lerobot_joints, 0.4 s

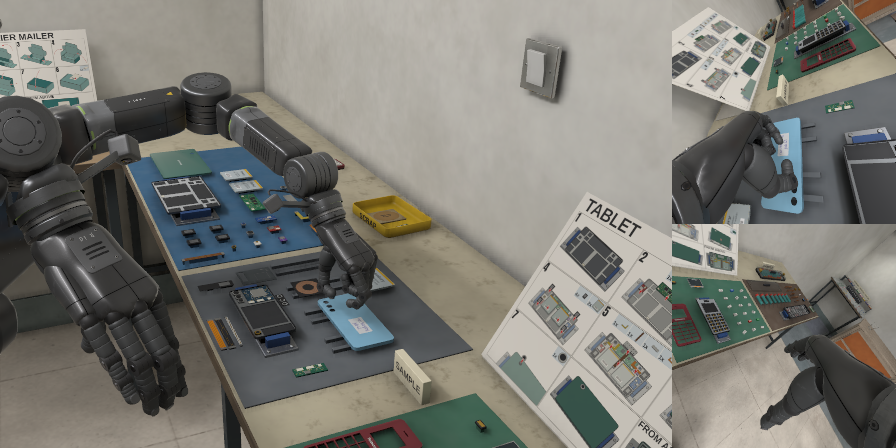R joints 111 66 -71 120 -105 109 -106, 431 -325 253, 0 0 -100, 88 -48 -1, 96, tips 15 -12 123, 21 106 124, 4 106 125, -13 107 122, -28 104 102. L joints 104 44 -108 89 96 -40 8, 582 155 43, -5 -8 -100, -80 60 -1, 15, tips 17 -26 106, 17 -67 107, 7 -44 74, -10 -40 66, -21 -39 60. Torso joints 233. Base. Camera 675 -837 647, -10 90 -42, 99 11 2
{"right_j1.pos": 111.3, "right_j2.pos": 65.6, "right_j3.pos": -70.7, "right_j4.pos": 119.6, "right_j5.pos": -105.4, "right_j6.pos": 109.5, "right_j7.pos": -106.2, "right_grip.pos": 100, "right_thumb_x.pos": 14.9, "right_thumb_y.pos": -12.0, "right_thumb_z.pos": 123.1, "right_index_x.pos": 21.1, "right_index_y.pos": 105.6, "right_index_z.pos": 124.2, "right_middle_x.pos": 4.0, "right_middle_y.pos": 106.3, "right_middle_z.pos": 125.3, "right_ring_x.pos": -12.5, "right_ring_y.pos": 106.7, "right_ring_z.pos": 121.6, "right_little_x.pos": -28.1, "right_little_y.pos": 104.4, "right_little_z.pos": 102.2, "left_j1.pos": 103.6, "left_j2.pos": 43.7, "left_j3.pos": -107.6, "left_j4.pos": 88.6, "left_j5.pos": 96.4, "left_j6.pos": -40.1, "left_j7.pos": 8.4, "left_grip.pos": 15, "left_thumb_x.pos": 17.4, "left_thumb_y.pos": -26.0, "left_thumb_z.pos": 106.0, "left_index_x.pos": 17.2, "left_index_y.pos": -67.5, "left_index_z.pos": 107.4, "left_middle_x.pos": 6.5, "left_middle_y.pos": -43.9, "left_middle_z.pos": 73.7, "left_ring_x.pos": -9.6, "left_ring_y.pos": -40.4, "left_ring_z.pos": 66.1, "left_little_x.pos": -21.4, "left_little_y.pos": -39.4, "left_little_z.pos": 59.7, "t1.pos": 233.3, "forward.pos": 0.0, "left.pos": 0.0, "turn_left.pos": 0.0}

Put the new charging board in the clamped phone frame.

{"right_j1.pos": 111.5, "right_j2.pos": 65.6, "right_j3.pos": -70.6, "right_j4.pos": 119.5, "right_j5.pos": -105.2, "right_j6.pos": 109.7, "right_j7.pos": -106.2, "right_grip.pos": 100, "right_thumb_x.pos": 14.9, "right_thumb_y.pos": -12.0, "right_thumb_z.pos": 123.1, "right_index_x.pos": 21.1, "right_index_y.pos": 105.6, "right_index_z.pos": 124.3, "right_middle_x.pos": 3.9, "right_middle_y.pos": 106.3, "right_middle_z.pos": 125.3, "right_ring_x.pos": -12.6, "right_ring_y.pos": 106.7, "right_ring_z.pos": 121.6, "right_little_x.pos": -28.2, "right_little_y.pos": 104.3, "right_little_z.pos": 102.2, "left_j1.pos": 100.3, "left_j2.pos": 32.4, "left_j3.pos": -103.2, "left_j4.pos": 84.8, "left_j5.pos": 104.0, "left_j6.pos": -43.2, "left_j7.pos": -6.4, "left_grip.pos": 15, "left_thumb_x.pos": 17.3, "left_thumb_y.pos": -25.8, "left_thumb_z.pos": 106.0, "left_index_x.pos": 17.2, "left_index_y.pos": -67.5, "left_index_z.pos": 107.3, "left_middle_x.pos": 6.5, "left_middle_y.pos": -43.3, "left_middle_z.pos": 73.2, "left_ring_x.pos": -9.7, "left_ring_y.pos": -39.9, "left_ring_z.pos": 65.7, "left_little_x.pos": -20.7, "left_little_y.pos": -39.5, "left_little_z.pos": 59.2, "t1.pos": 231.8, "forward.pos": 0.0, "left.pos": 0.1, "turn_left.pos": 0.0}
